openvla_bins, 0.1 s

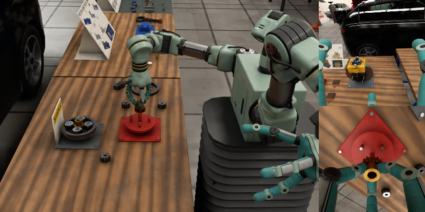R -77 -14 1497, -2 84 54, -25 -53 81, 22, tips 0 -18 145, 17 9 146, -17 10 146. L 192 117 735, -98 17 5, -12 -85 51, 142, tips 0 82 147, 71 -41 147, -71 -41 147. Base. Camera 1793, 2 -84 -54

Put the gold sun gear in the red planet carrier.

128 130 129 128 128 128 13 128 128 128 128 128 128 128 128 128 128 128 128 128 128 128 255 128 128 128 128 128 128 128 128 128 128 128 128
